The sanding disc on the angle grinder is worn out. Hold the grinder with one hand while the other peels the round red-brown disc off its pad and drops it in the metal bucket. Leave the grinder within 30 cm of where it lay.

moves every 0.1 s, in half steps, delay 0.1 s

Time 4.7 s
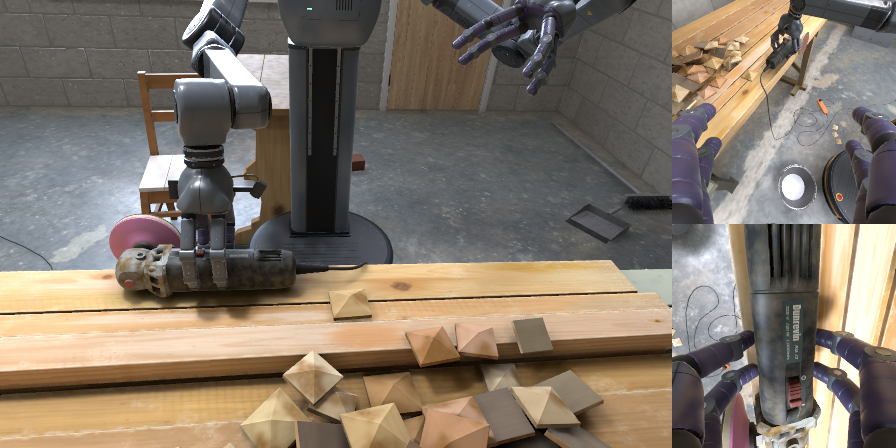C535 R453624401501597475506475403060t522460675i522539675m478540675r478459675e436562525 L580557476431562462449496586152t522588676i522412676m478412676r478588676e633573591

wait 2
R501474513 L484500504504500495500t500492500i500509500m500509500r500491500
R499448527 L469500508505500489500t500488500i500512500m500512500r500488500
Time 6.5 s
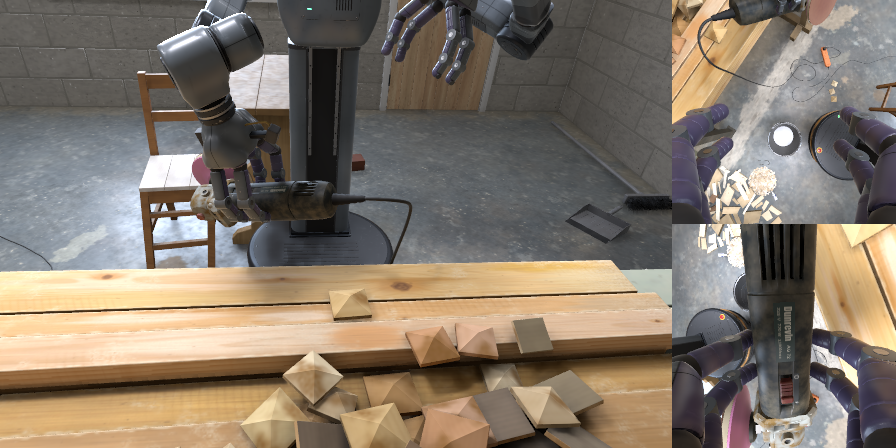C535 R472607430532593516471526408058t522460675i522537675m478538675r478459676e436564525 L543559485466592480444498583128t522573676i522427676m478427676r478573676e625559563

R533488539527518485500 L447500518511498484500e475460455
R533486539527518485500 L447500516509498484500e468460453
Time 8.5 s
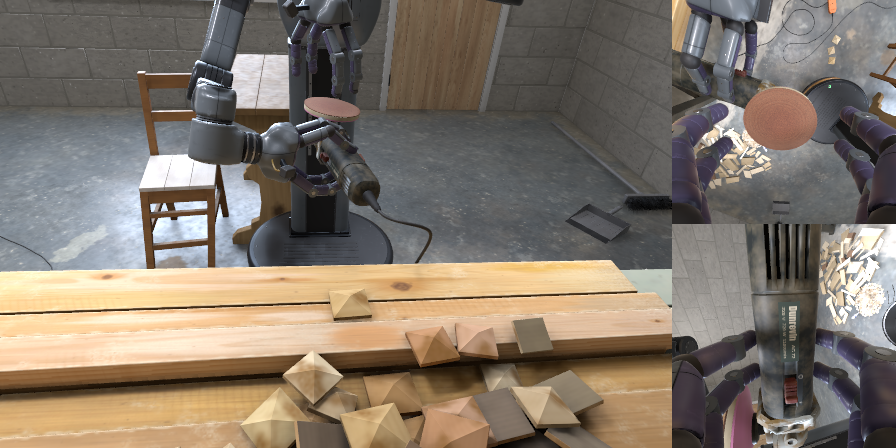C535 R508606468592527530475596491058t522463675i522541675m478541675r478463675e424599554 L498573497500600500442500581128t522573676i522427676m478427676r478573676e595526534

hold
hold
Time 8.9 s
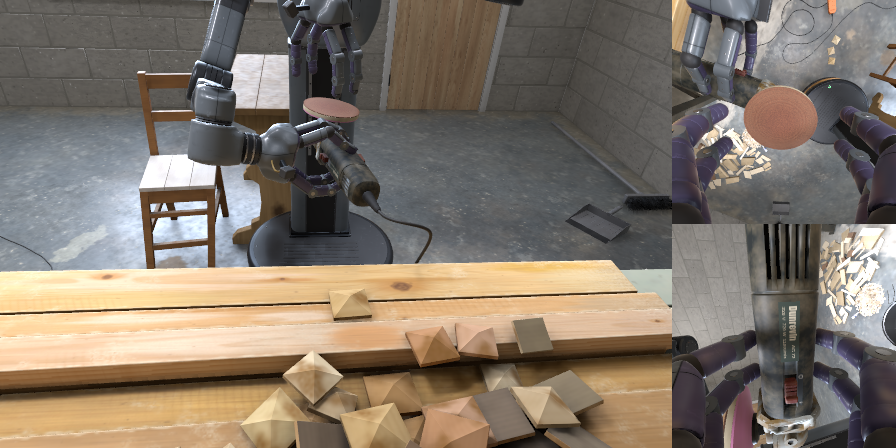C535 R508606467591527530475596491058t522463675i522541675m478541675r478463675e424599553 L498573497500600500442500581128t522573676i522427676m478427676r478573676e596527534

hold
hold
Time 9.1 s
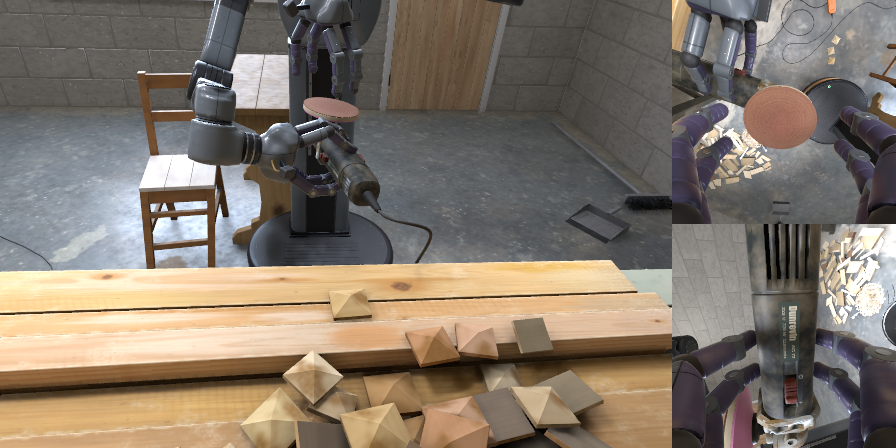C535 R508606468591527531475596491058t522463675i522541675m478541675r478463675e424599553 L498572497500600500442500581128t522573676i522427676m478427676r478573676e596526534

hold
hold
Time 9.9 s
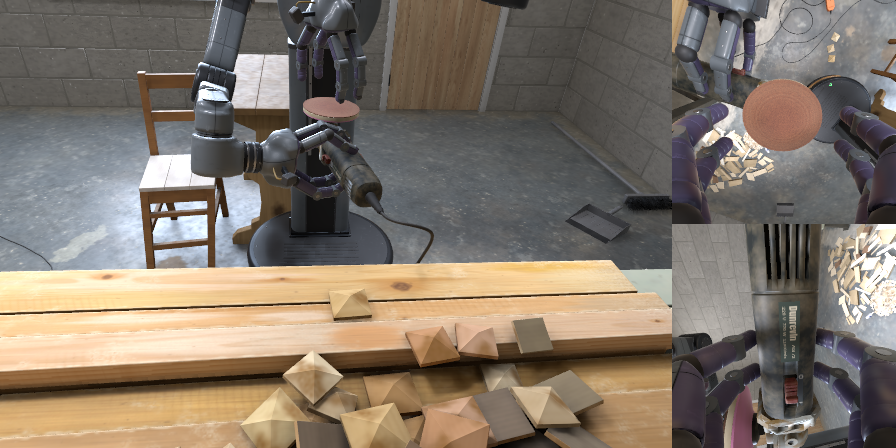C535 R510607468593516532484599496059t522463675i522541675m478542675r478463675e427600554 L501576498500600500445500583128t522573676i522427676m478427676r478573676e599529536

R501494504504500493500 L507508506500504500500
hold
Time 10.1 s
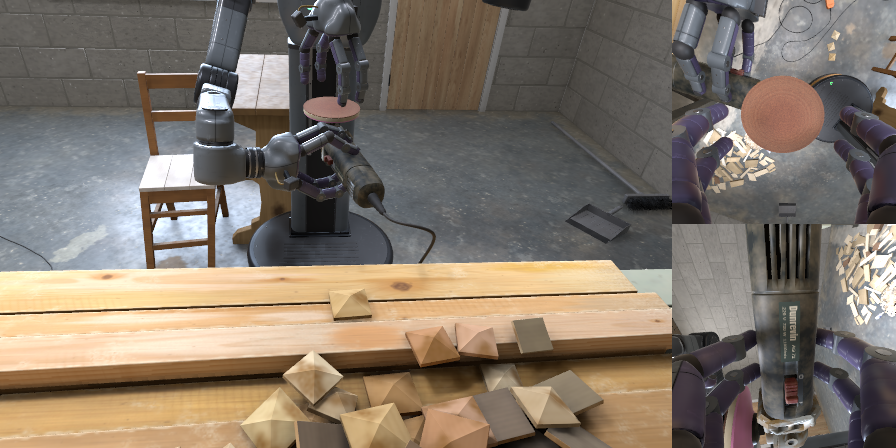C535 R510607469594512532489599497059t522463675i522541675m478542675r478463675e428601555 L503578498500600500446500584128t522573676i522427676m478427676r478573676e600529536

hold
hold
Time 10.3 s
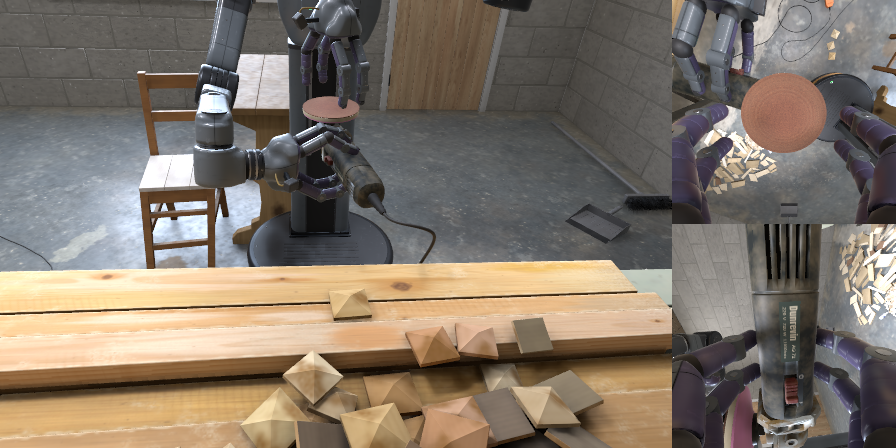C535 R510608469594510532490599498059t522463675i522541675m478542675r478463675e428601555 L503578498500600500447500585128t522573676i522427676m478427676r478573676e601530536

L498518501501500498500
L498536501
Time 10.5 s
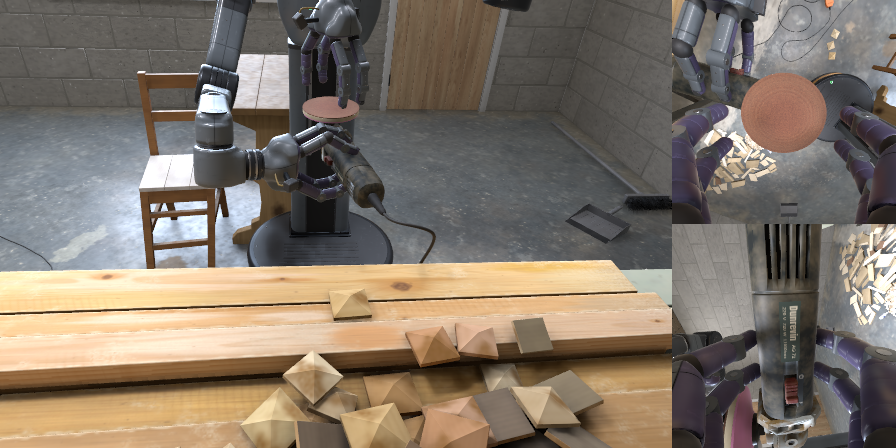C535 R510608469594510532490599498059t522463675i522541675m478542675r478463675e428601555 L503578499500600500447500585128t522573676i522427676m478427676r478573676e601530536

L498536501501500498500
L498524501
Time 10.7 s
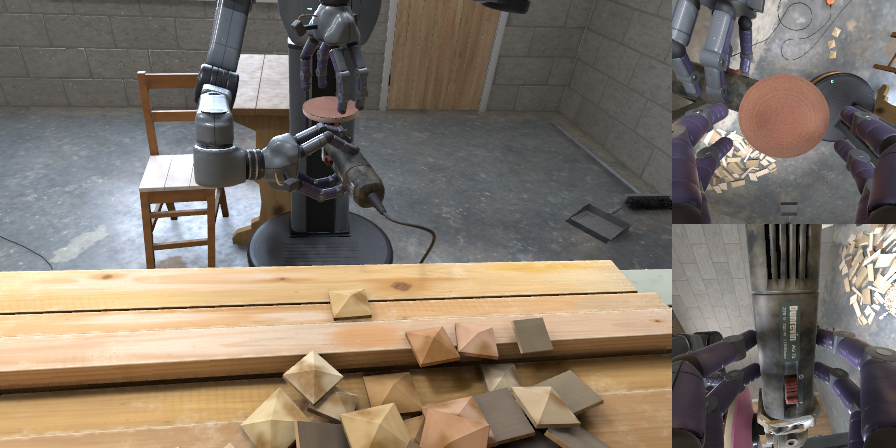C535 R510607469594511532490599498059t522463675i522541675m478542675r478463675e428601555 L503583498501600501447500585128t522573676i522427676m478427676r478573676e600531536

L499520504
L501518504
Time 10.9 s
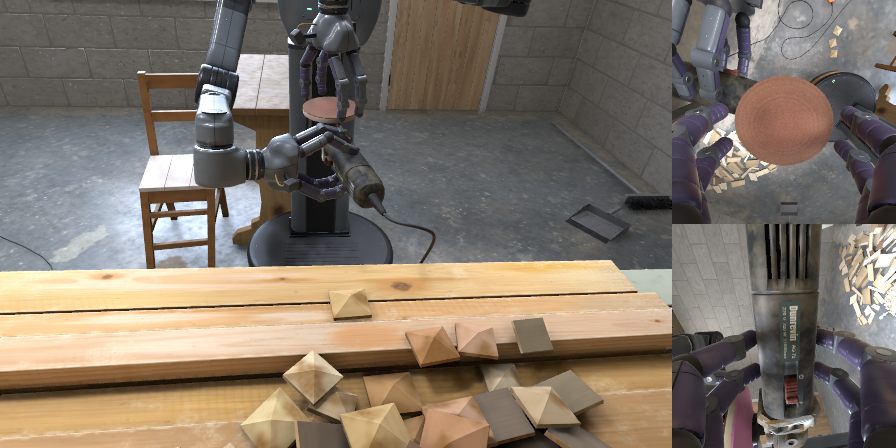C535 R510608469594511532490599498059t522463675i522541675m478542675r478463675e428601555 L502586498501600501447500585128t522573676i522427676m478427676r478573676e600532536

R501490502 L501510502
hold
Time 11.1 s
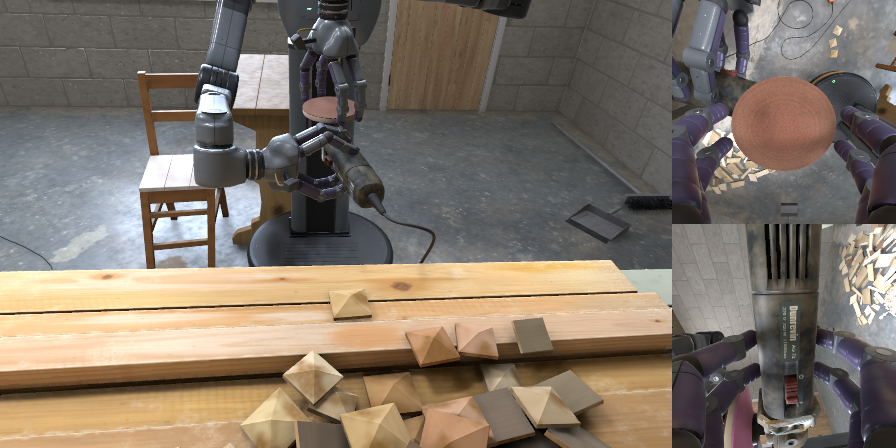C535 R510608469594511532490599498059t522463675i522541675m478542675r478463675e428601555 L502588498501600501447500585128t522573676i522427676m478427676r478573676e600533536

hold
Lt500490500i500508500m500508500r500492500
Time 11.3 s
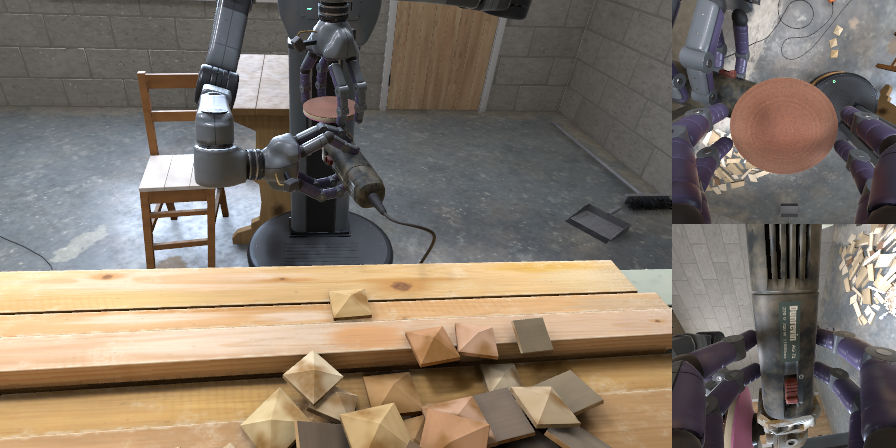C535 R511607469594511532490599498059t522463675i522541675m478542675r478463675e428601555 L503589498501600501447500585128t522573676i522427676m478427676r478573676e600533536

Lt500486500i500512500m500512500r500488500
Lt500488500i500512500m500512500r500488500
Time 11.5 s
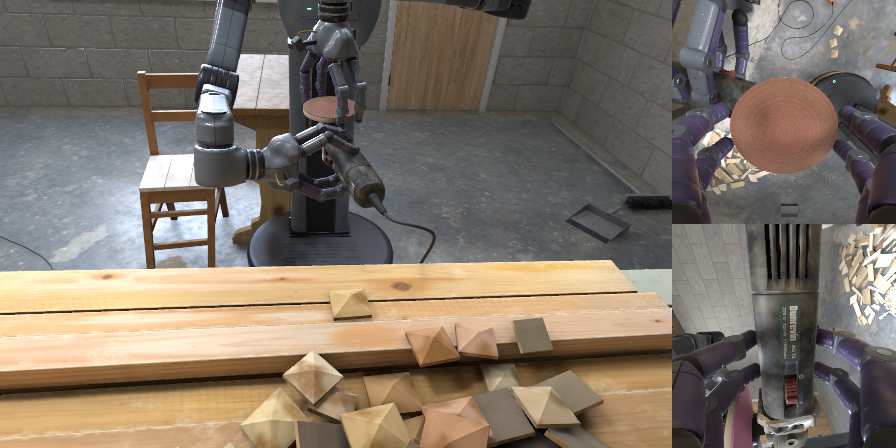C535 R511607469594511532490599498059t522463675i522541675m478542675r478463675e428601555 L502588498501600501447500585119t522568676i522430676m478430676r478570676e600533536

Lt500501501i500503501m500504501r500497501
Lt500490501i500519501m500521501r500481501
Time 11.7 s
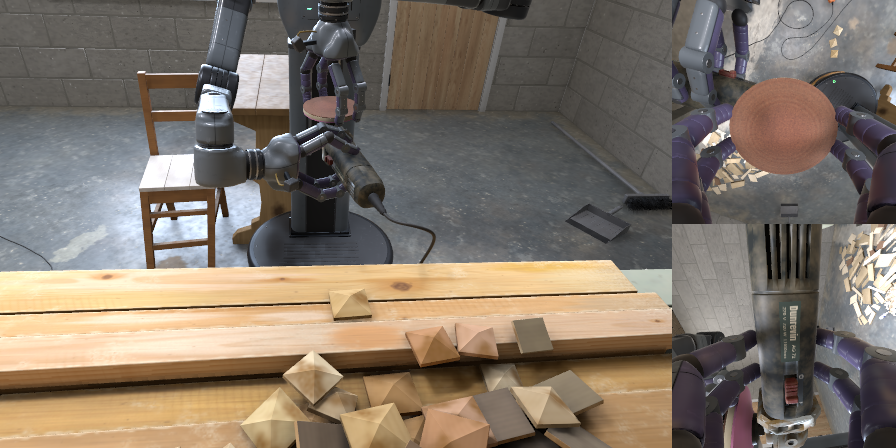C535 R511607469594510532490599498059t522463675i522541675m478542675r478463675e428601555 L502588498501600501447500585112t522565676i522434676m478433676r478566676e600533536

L499498504t500477500i500536499m500538499r500463499
Lt500470498i500543496m500545496r500455496
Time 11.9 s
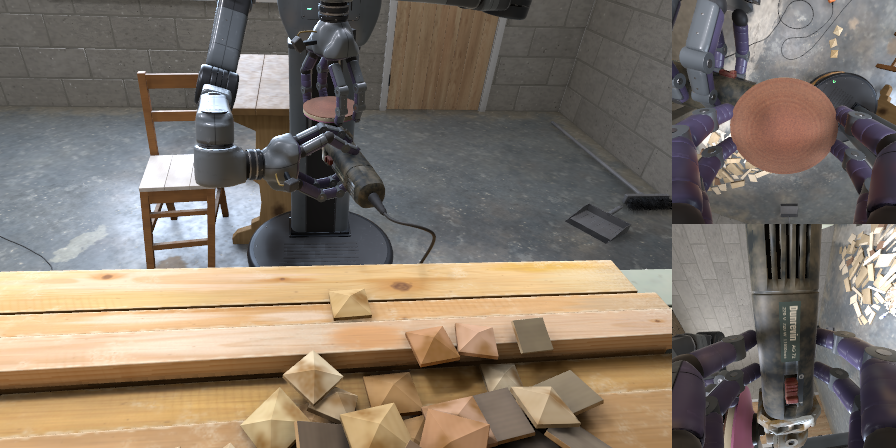C535 R511607469594510532490599498059t522463675i522541675m478542675r478463675e428601555 L503588498501600501447500585111t522565677i522436676m478435676r478566676e600533536

hold
Li500542496
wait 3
L501496504497500497500
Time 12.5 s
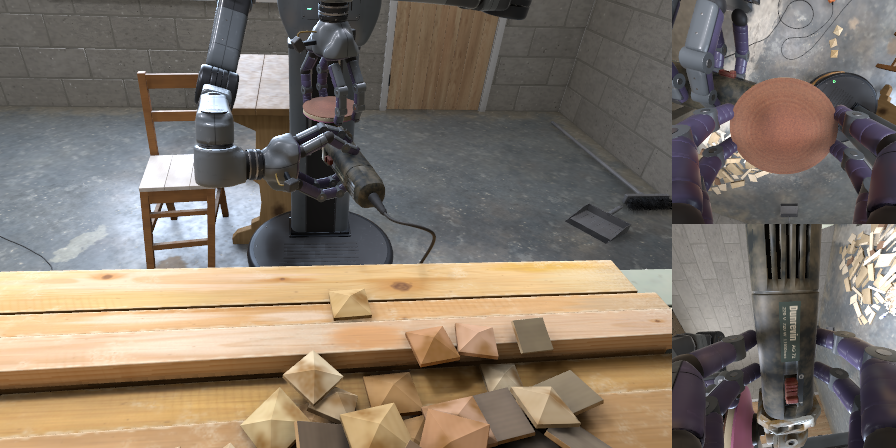C535 R511607469594510532490599498059t522463675i522541675m478542675r478463675e428601555 L502589498501600501447500585108t523563676i522436676m478435676r478564676e600533536

L499492504493500496500
L498490506491500495500
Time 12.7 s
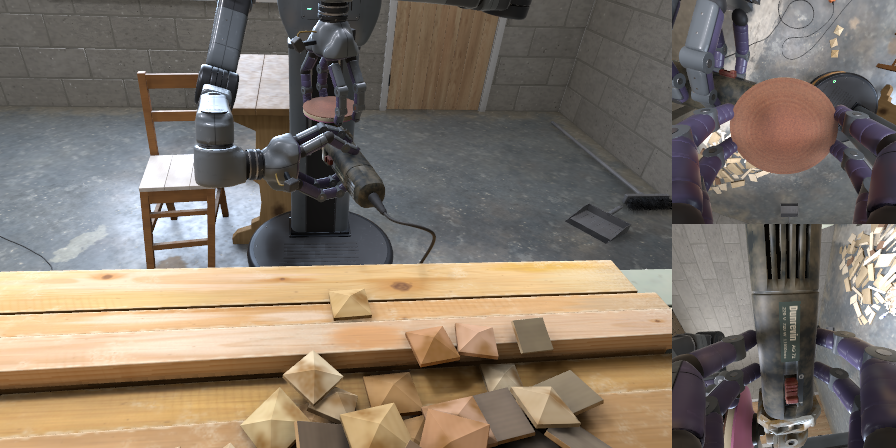C535 R511607469594510532490599498058t522463675i522541675m478542675r478463675e428601555 L503589498502600500447501585108t523563676i522436676m478436676r478564676e600533536

L498490506490500493500
L498488506488500492500
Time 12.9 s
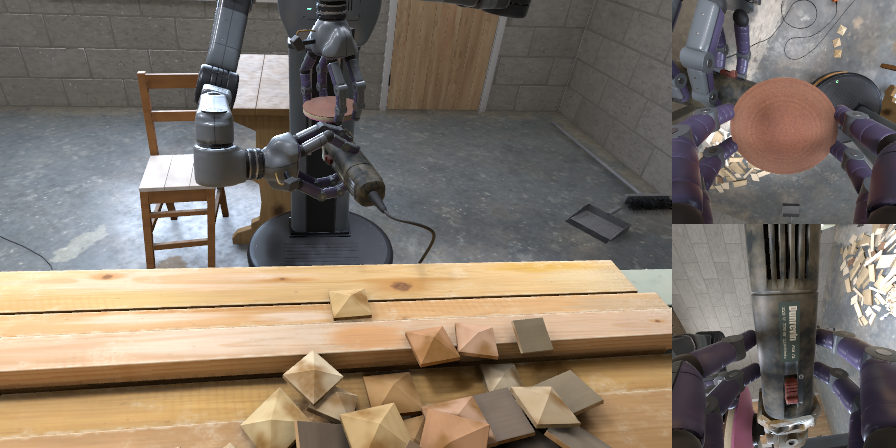C535 R511607469594510532490599497058t522463675i522541675m478542675r478463675e428601555 L502588498503600498447503585108t523564676i522436676m478436676r478565676e600533536

L499486504486500492500
L499486504484500491500
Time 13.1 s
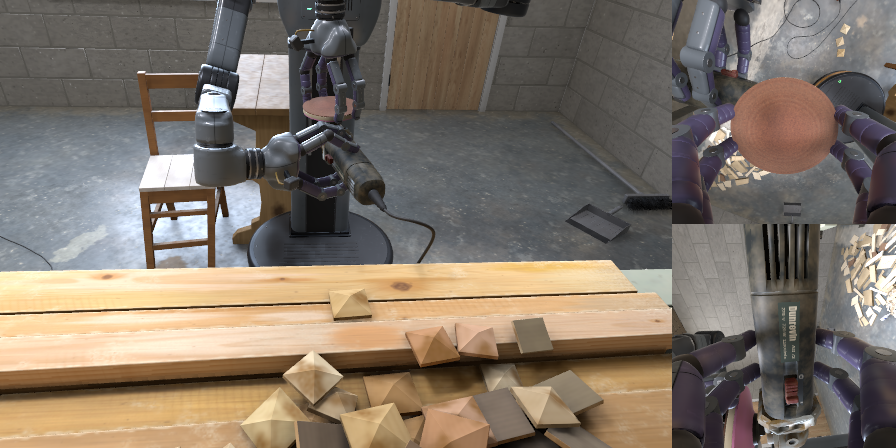C535 R511606469594510532491600497059t522463675i522540675m478542675r478463675e428601555 L502588498504600497447505585108t523564676i522436677m478436676r478565676e599532536

L498486506484500491500
L499492504489500495500t499471497i501538494m501539494r501456494
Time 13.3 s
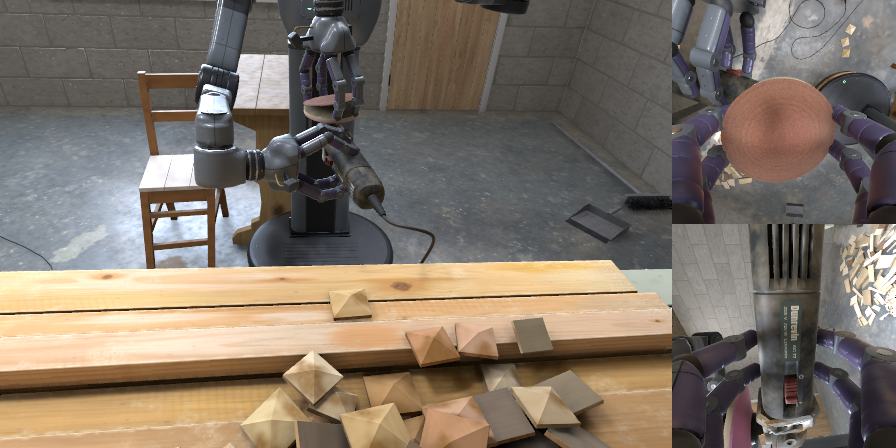C535 R511608469594510532490599498058t522464675i522541675m478542675r478463675e428601555 L502587498506600493447509584099t523560676i522443677m478442677r478562676e599531535

Lt499474498i501533495m501535495r501460495
Lt499477498i501529496m501531496r501464496
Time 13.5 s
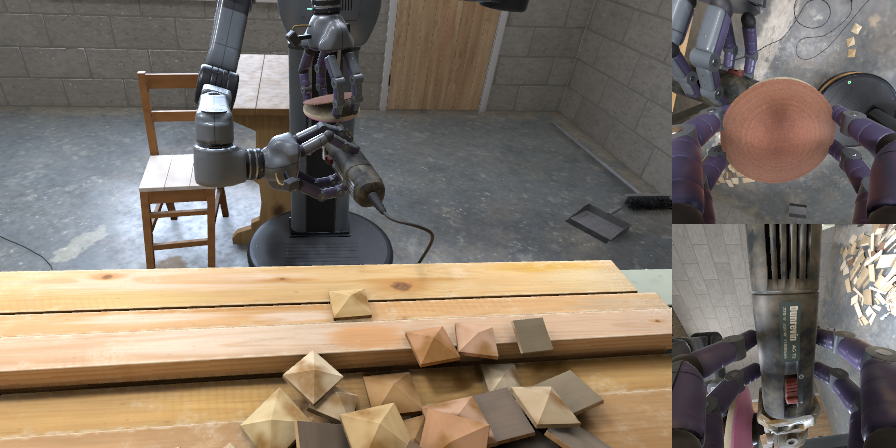C535 R511607469594510532490599498059t522464675i522541675m478542675r478463675e428601555 L502587499507599491447512584099t523560676i522443677m478442677r478562676e599530535

Lt499481499i501524498m501525498r501470498
Lt498486499i501517498m501519498r501477499
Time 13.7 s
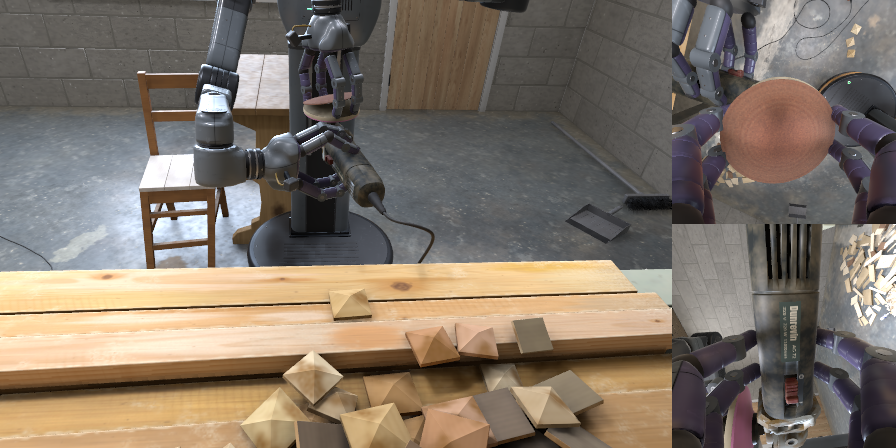C535 R511607469594510532490599498059t522464675i522541675m478542675r478463675e428601555 L502587499507599491447511584099t523560676i522442677m478441677r478561676e599530535

Lt498489500i501513499m501514499r501482500
Lt499492500i501509499m501510499r501486500
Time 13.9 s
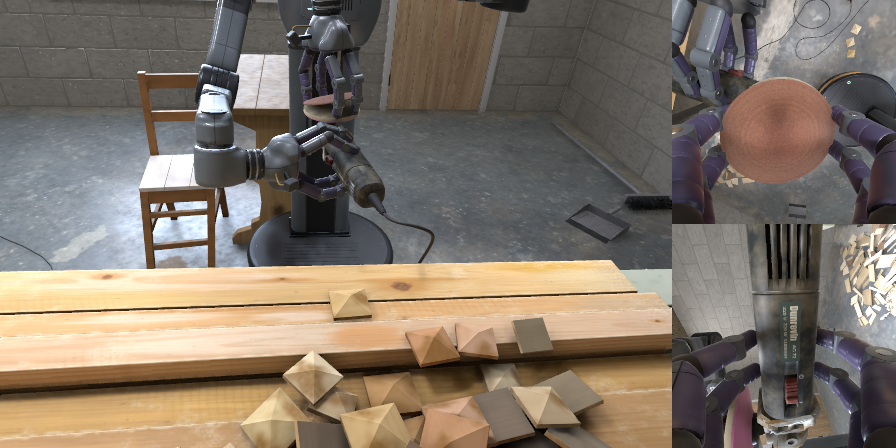C535 R511607468594510532490599498059t522464675i522541675m478542675r478463675e428601555 L502587499507599491447511584099t523560676i522442677m478441677r478562676e599530535

R499492504500498500500 Lt499494500i501502500m501503500r501490500
Lt499496500i501499500m501500501r501493500
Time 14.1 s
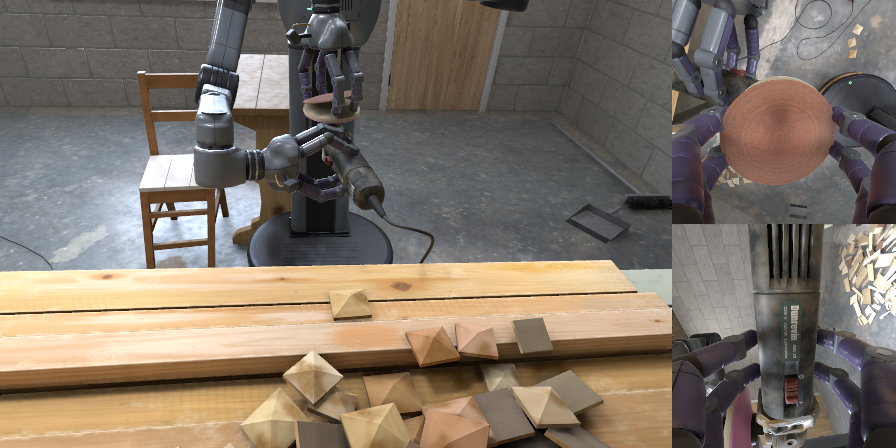C535 R511608469594510532489599499059t522464675i522542675m478542675r478463675e428601555 L502586499508599490447513584097t522561676i522445676m478444676r478561676e598530535

Lt499497500i501497500m501499501r501495500
Lt500498500i501497500m501499500r501497500
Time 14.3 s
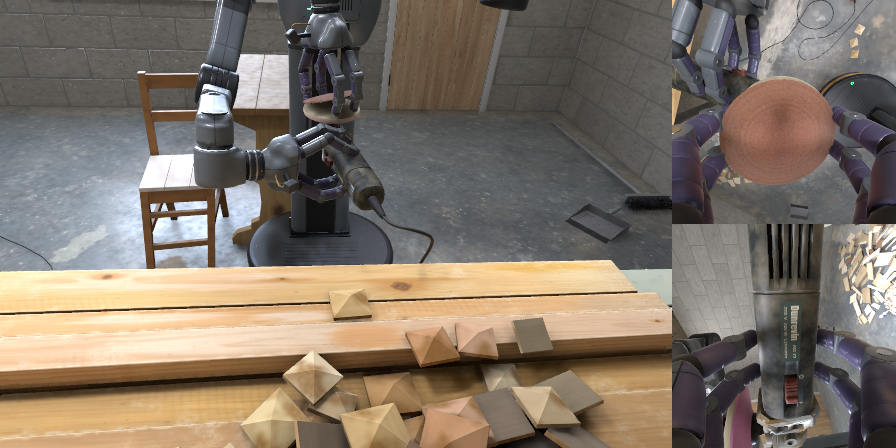C535 R510608468594511532489599499059t522464675i522541675m478542675r478463675e428601555 L502586499508599489447514584099t522561676i522444676m478442676r478562676e598529535

Lt500499500i501497500m501500500r501497500
Lm501500500r501498500
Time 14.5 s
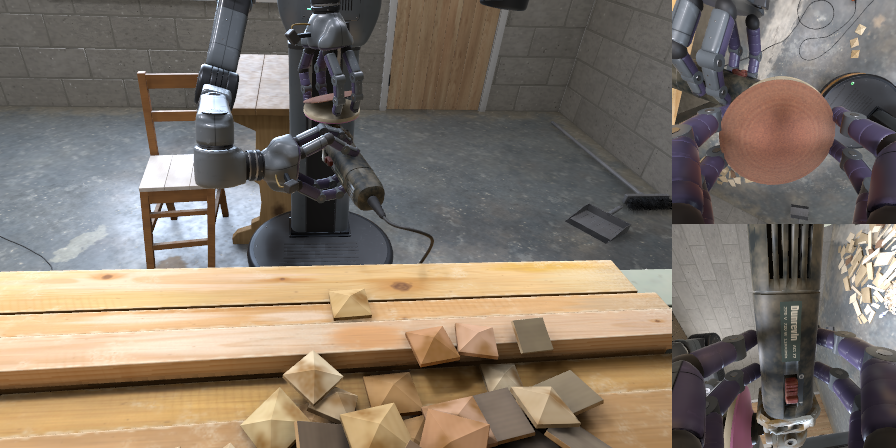C535 R511608468594511532489599499059t522464675i522541675m478542675r478463675e428601555 L502586499508599488447514584101t522562676i522442676m478440676r478562676e598529535

Li500499500m501499500r501497500
Lt500496500i500503500m501501500r501494500
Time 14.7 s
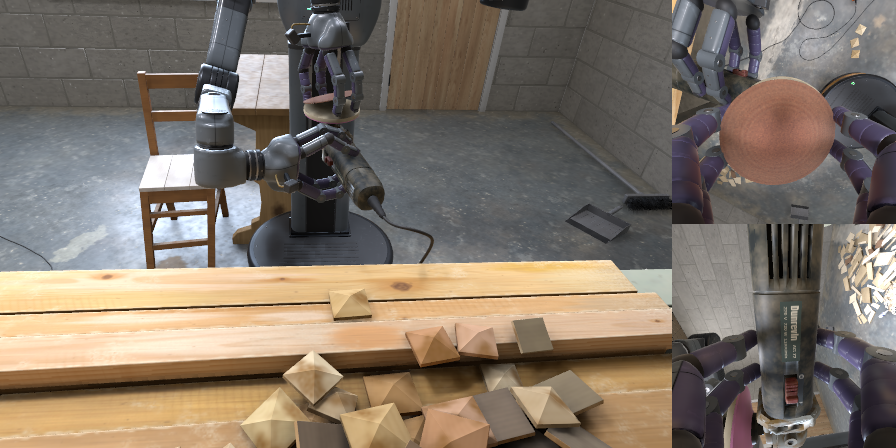C535 R511608469594511532489599499059t522464675i522541675m478542675r478463675e428601555 L502586499509599488447514584103t522562676i522440676m478440676r478563676e598529535

Lt500493500i500507500m501505500r501489500
Lt500491500i500511500m501509500r501486500
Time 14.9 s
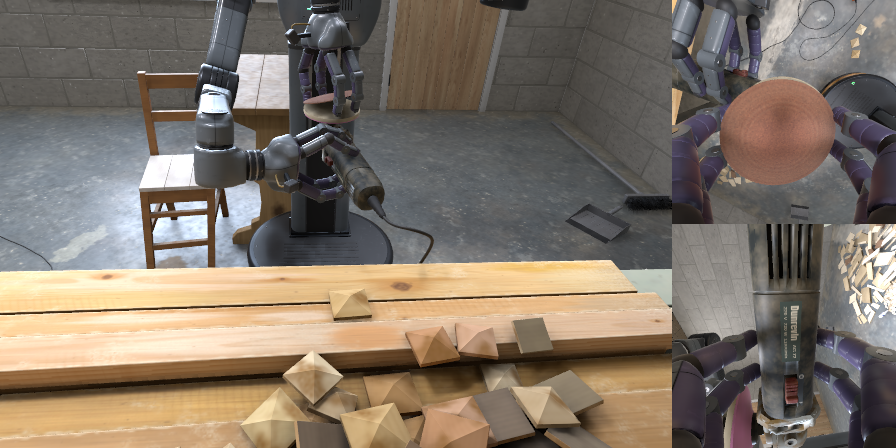C535 R511608469594511532489599499059t522464675i522541675m478542675r478463675e428601555 L502586499509599488447515584103t522562676i522440676m478440676r478563676e598529535

Lt500492501i500508501m501508501r501488501
L502500501502500501500t500497500i500502500m500502500r500495500
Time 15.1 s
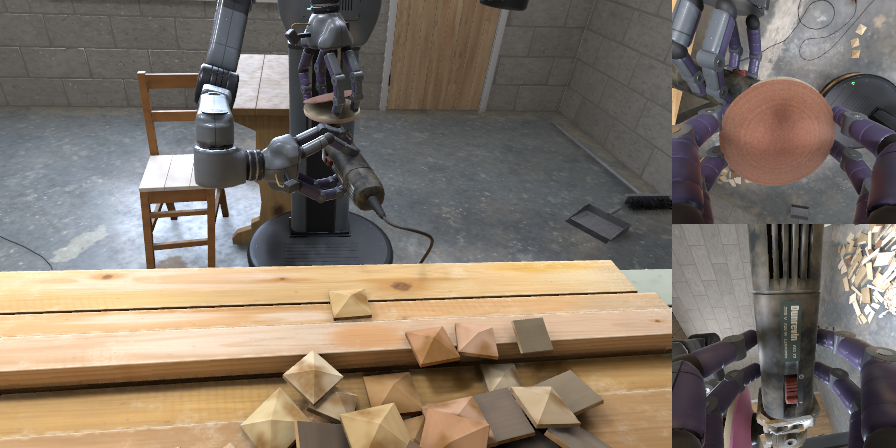C535 R511608468594511532489599499059t522464675i522542675m478542675r478463675e428601555 L502586499509599488447515584099t522561676i522444676m478442676r478562676e598529535

L502502501505500504500t500501500i500497500m500497500r500501500
L502504501507500504500t500502500i500496500m500496500r500502500
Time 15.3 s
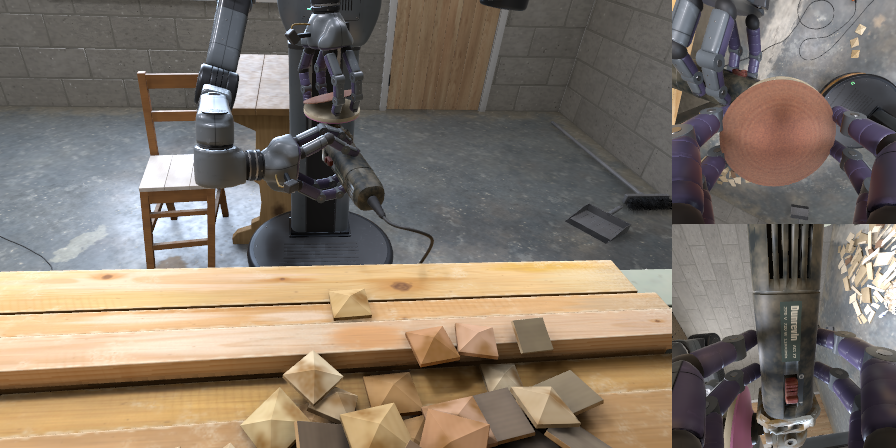C535 R511608469594511532489599499059t522464675i522541675m478542675r478463675e428601555 L502586499508599489447514584098t522561676i522444676m478443676r478562676e598529535

L502504501509500505500t500503500i500495500m500495500r500503500
L502504501509500505500t500504500i500495500m500495500r500504500
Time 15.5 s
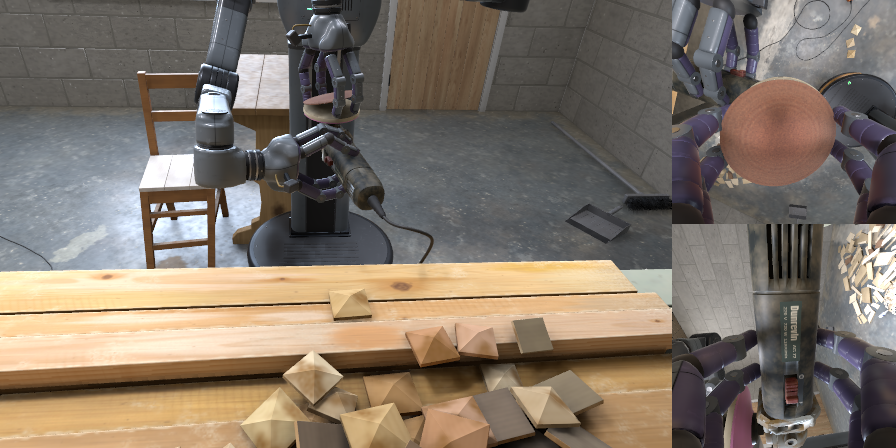C535 R510608469594511532489599499059t522464675i522541675m478542675r478463675e428601555 L502587498507599491447511584102t522563676i522442676m478440676r478564676e599530535

L502504501509500505500t500509500i500488500m500489500r500509500
L501502502508500507500t500511500i500487500m500490500r500511500
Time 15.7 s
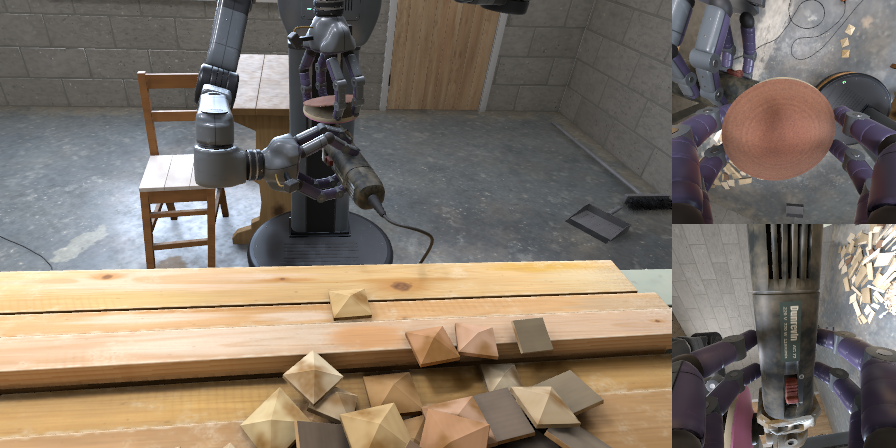C535 R511608469594511532489599499059t522464675i522541675m478542675r478464675e428601555 L502587498505600495447507585107t522565676i522439676m478438676r478566676e599531536

L501504502507500506500t500506500r500506500
L501502502505500504500t500501500i500496500r500501500
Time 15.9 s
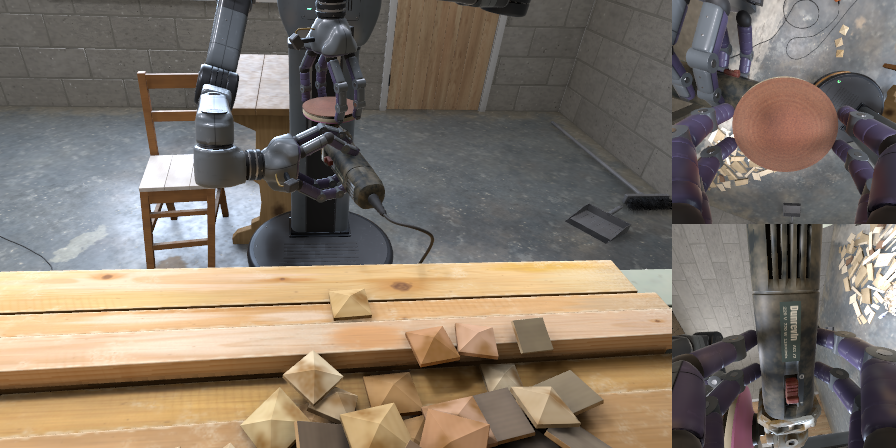C535 R510608469594511532489599498059t522464675i522541675m478542675r478464675e428601555 L502588498502600498447503585122t522572676i522431676m478430676r478573676e600532536

Lr500498500
Lr500498500
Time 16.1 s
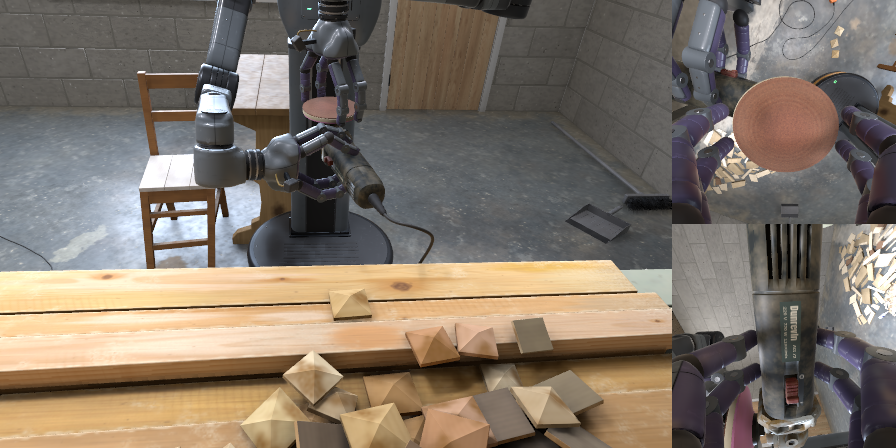C535 R511608469594511532489599498059t522464675i522541675m478542675r478464675e428601555 L503588498501600501447500585128t522574676i522427676m478428676r478575676e600533536

hold
hold
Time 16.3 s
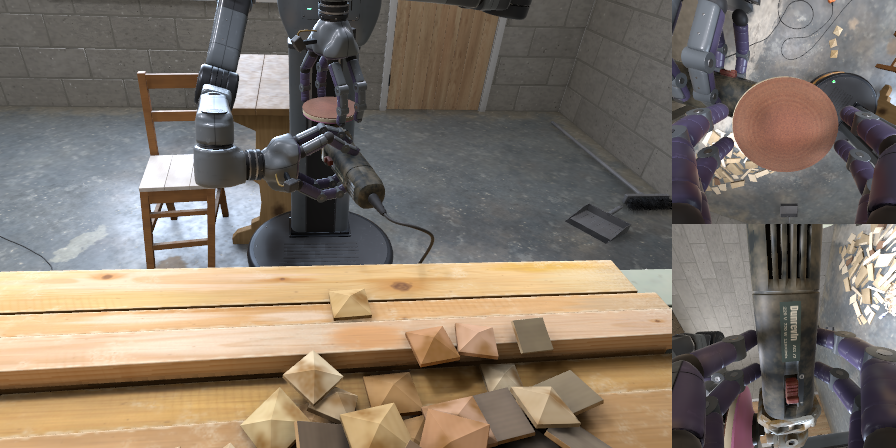C535 R510608469594511532489599498059t522464675i522541675m478542675r478464675e428601555 L502588498501600501447500585128t522573676i522427676m478428676r478573676e600533536

L501500504
L500502506t500498500i500501500m500502500r500498500
L498502506498500499500t500495500i500504500m500505500r500494500
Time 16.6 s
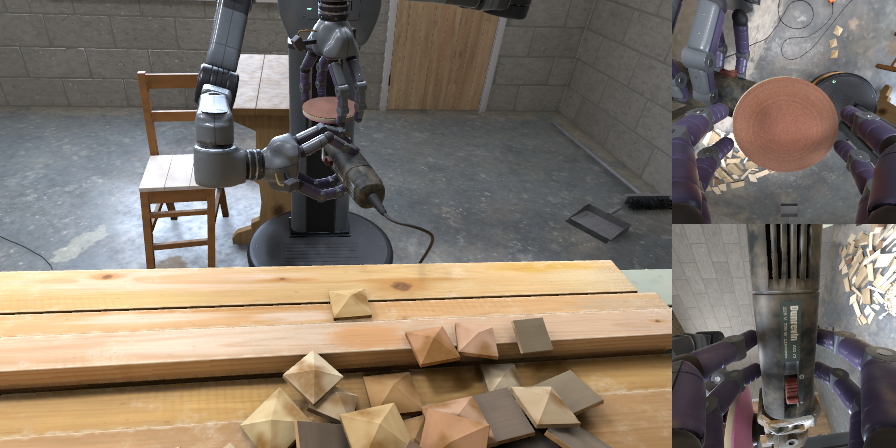C535 R510608469594511532489599498059t522464675i522541675m478542675r478464675e428601555 L502588498501600501447500585128t522573676i522427676m478428676r478573676e600533536

Lm500505500
Lt500496500i500505500m500505500r500494500
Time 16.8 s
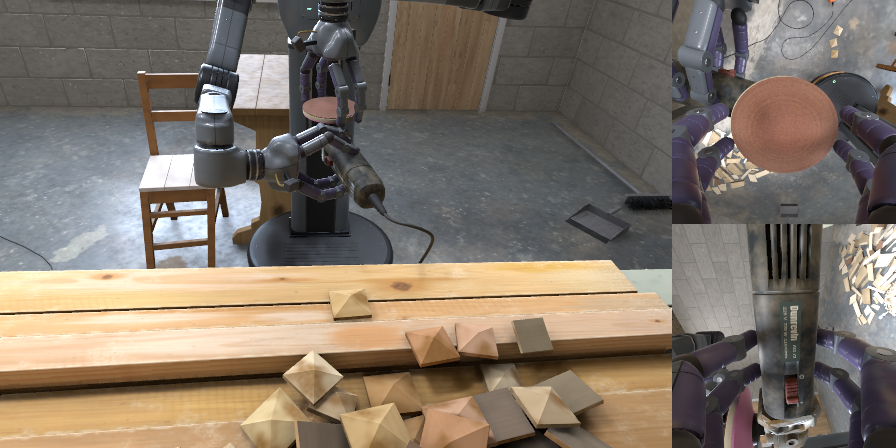C535 R511608469594511532489599498059t522464675i522541675m478542675r478464675e428601554 L502589498501600500447500585125t522571676i522428676m478430676r478571676e600534536

Li500505500m500504500r500496500
Lt500498500i500505500m500501500
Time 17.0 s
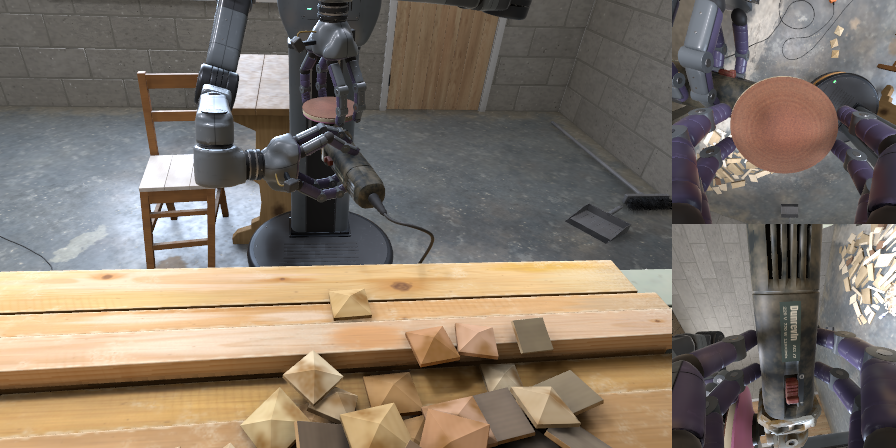C535 R510607469594511532489599498059t522464675i522541675m478542675r478464675e428601554 L502589498501600500447501585119t522568676i522431676m478432676r478567676e600533536

Lt500498500i500501500r500499500
Lt500501500i500502500m500503500r500497500
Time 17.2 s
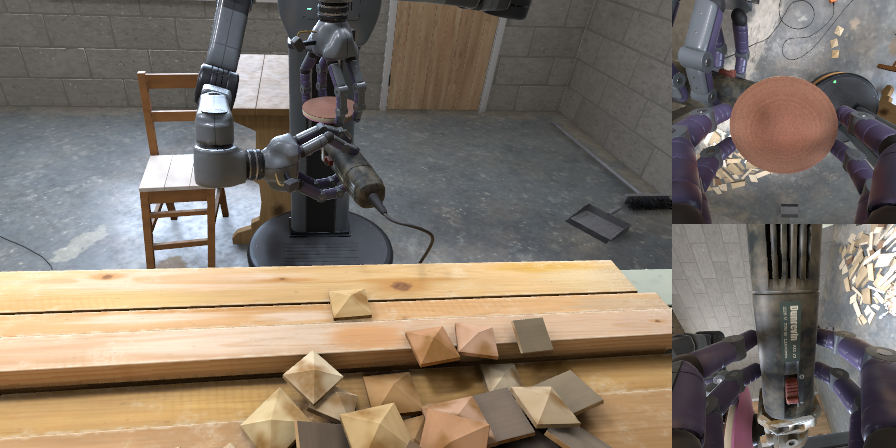C535 R510607469594511532490599498059t522464675i522541675m478542675r478464675e428601554 L502589498501600500447501585116t522567676i522433676m478433676r478566675e600533536

Lt500499501i500505501m500507501r500493501
hold
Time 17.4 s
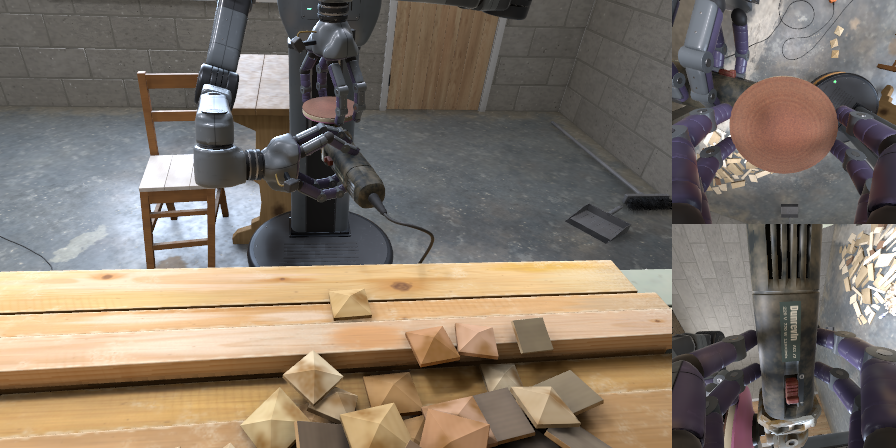C535 R510607469594511532490599498059t522464675i522541675m478542675r478464675e428601554 L502589498501600500447500585116t522567676i522432676m478432676r478566675e600533536

Lt500498500
L501494504
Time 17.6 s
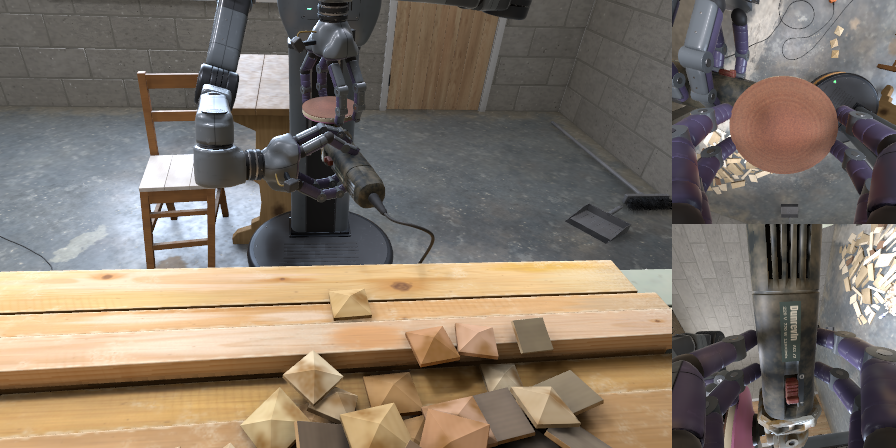C535 R510607469594511532490599498059t522464675i522541675m478542675r478464675e428601554 L502589498501600500447500585115t522567677i522433676m478434676r478565676e600533536

L501490504
L499486504
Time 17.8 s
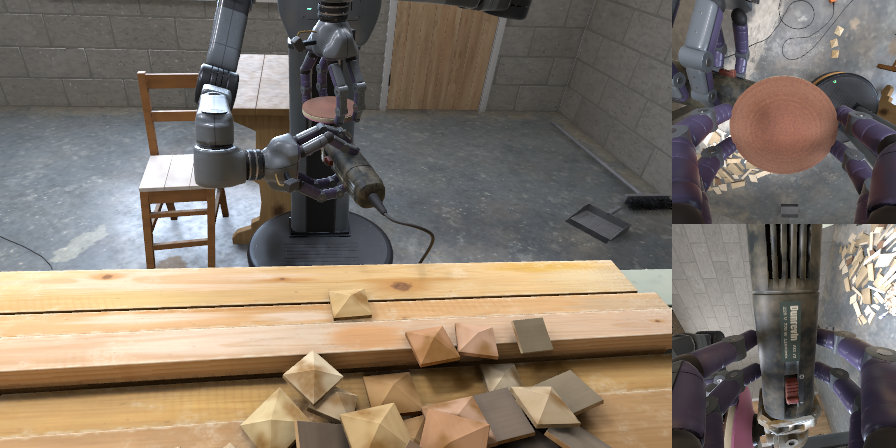C535 R510607469594511532490599498059t522464675i522541675m478542675r478464675e428601554 L502589498501600500447500585114t522566676i522433676m478434676r478565676e600533536

L499480504i500505500
L499468504
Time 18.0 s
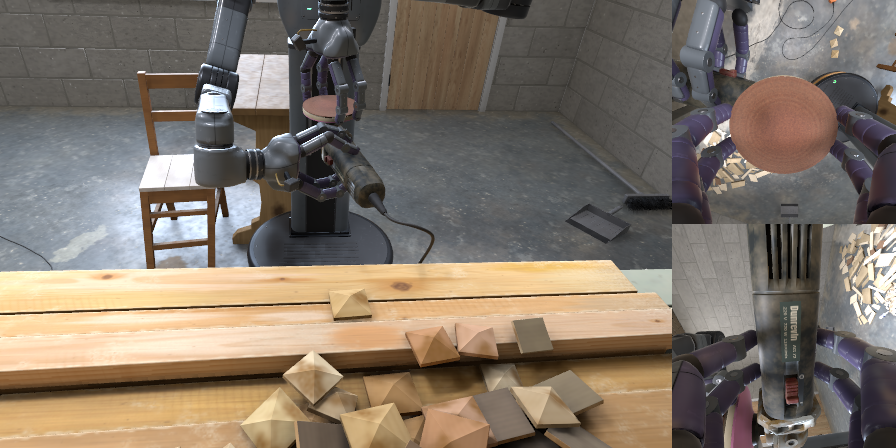C535 R511607469594511532490599498059t522464675i522541675m478542675r478464675e428601554 L502588498501600500447500585115t522566676i522433676m478433676r478565676e600533536

L499460504
L499468504
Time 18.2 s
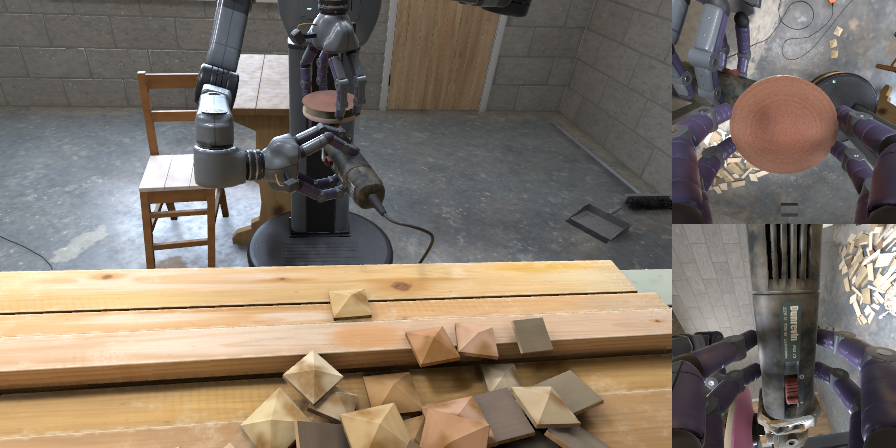C535 R510608469594511532489599498059t522464675i522542675m478542675r478464675e428601554 L502584498501600500447500585114t522567676i522434676m478435676r478565676e600532536

hold
hold
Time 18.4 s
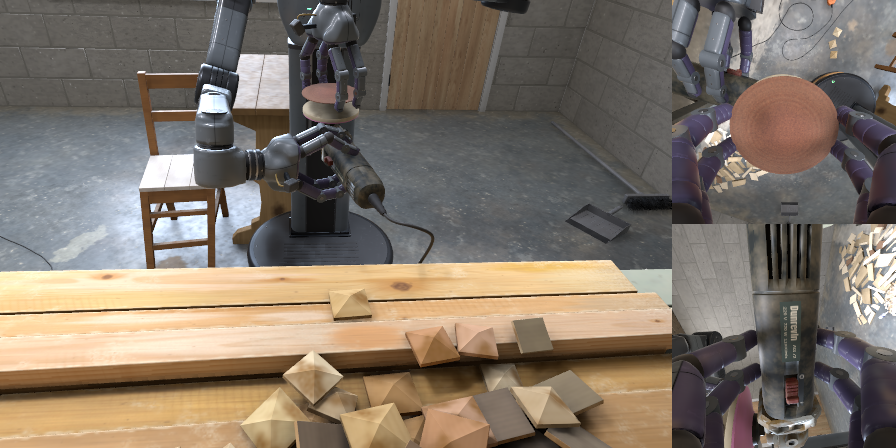C535 R510608469594511532489599498059t522464675i522542675m478542675r478464675e428601554 L502581499501600500447500585114t522567676i522434676m478435676r478565676e600530536

hold
Lm500504500
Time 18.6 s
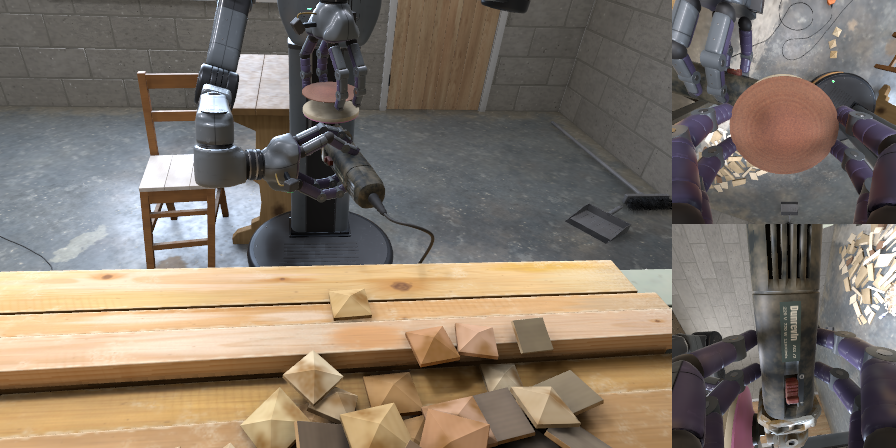C535 R511607469594511532489599498059t522464675i522542675m478542675r478464675e428601554 L502581499501600500447500585114t522567676i522434676m478435676r478565676e600530536

hold
L499498502
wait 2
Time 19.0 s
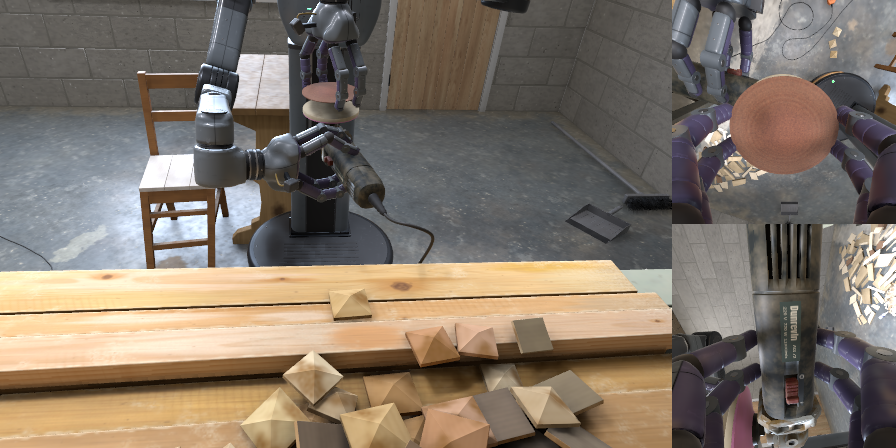C535 R510607469594511532489599498059t522464675i522542675m478542675r478464675e428601555 L502581498501600500447500585114t522567676i522434676m478435676r478565676e600530536

L529498508501504498500
L558496515499508496500
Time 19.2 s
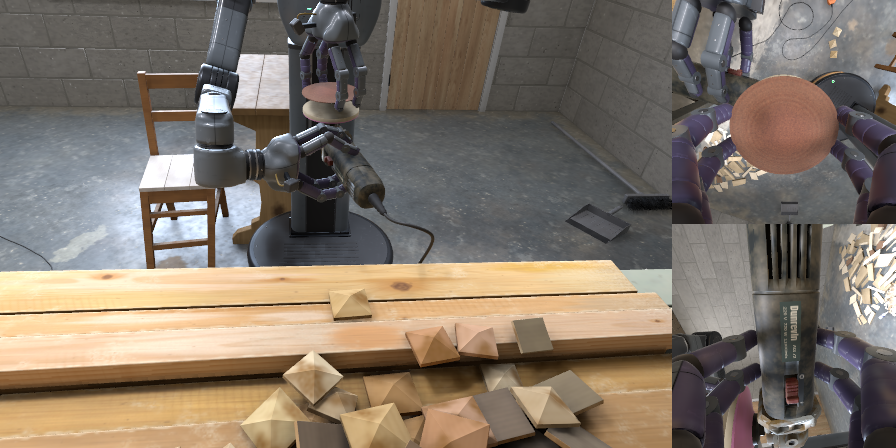C535 R510608469594511532489599498059t522464675i522542675m478542675r478464675e428601555 L502581498501600500447500585114t522567676i522434676m478435676r478565676e600530536

L579494521499510496500
L591492524499512496500
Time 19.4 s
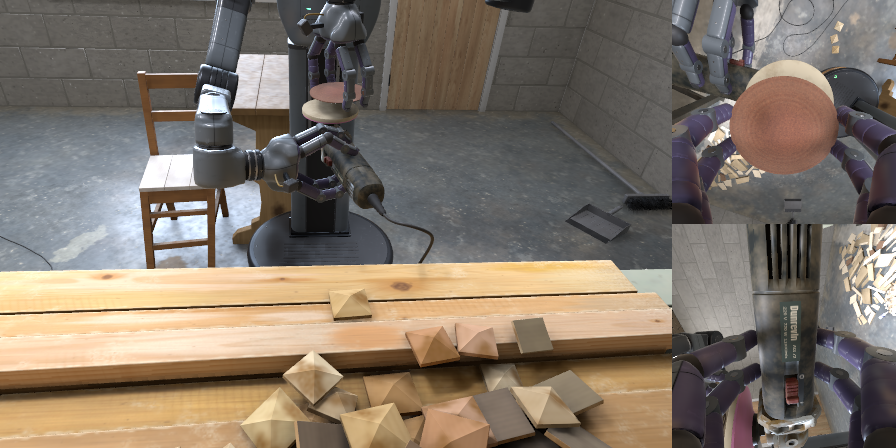C535 R510608468594511532490599498059t522464675i522542675m478542675r478464675e428601555 L508581499503600500450501586114t522567676i522434676m478435676r478565676e604530538

L595492525502512494500
L593496523502512494500
